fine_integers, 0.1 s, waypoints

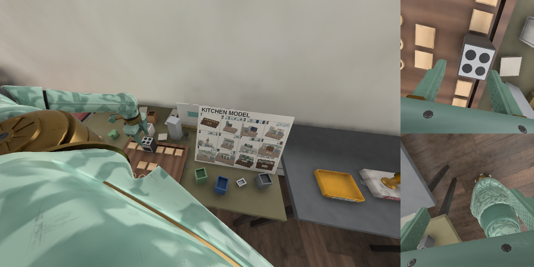R 313 -422 303, 0 0 -100, -93 -36 1, 110. L 225 525 143, -1 -1 -100, 87 49 -1, 58. Base. Head 39 50. Camera 93 52 667, 49 40 -77, 63 -77 0
31336,-42245,30287,25887,-17713,-35,11000,22534,52503,14277,-15819,-27099,168,5762,0,0,0,6868,8784

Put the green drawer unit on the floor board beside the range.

30939,-42485,30305,25923,-17712,12,11000,22192,52294,14478,-15830,-27114,104,5763,-3434,-2046,-27,6815,8761
